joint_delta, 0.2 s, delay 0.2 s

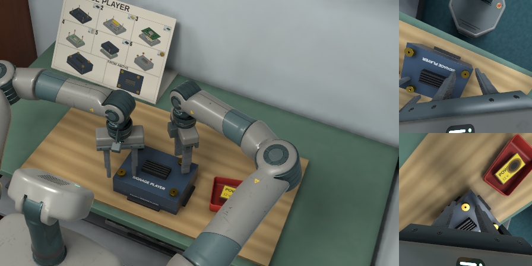R joints 109 20 -103 92 -72 83 118, 616 -54 892, 0 0 -100, -75 -66 0, 60. L joints 101 29 -87 117 -78 93 -60, 499 86 891, 0 0 -100, -53 85 0, 60. Torso joints 539. Base. Camera -455 -482 2214, 65 23 -72, 40 -91 7

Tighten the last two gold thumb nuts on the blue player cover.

R526568507539512525474500 L511551513462513530416500 B500500500
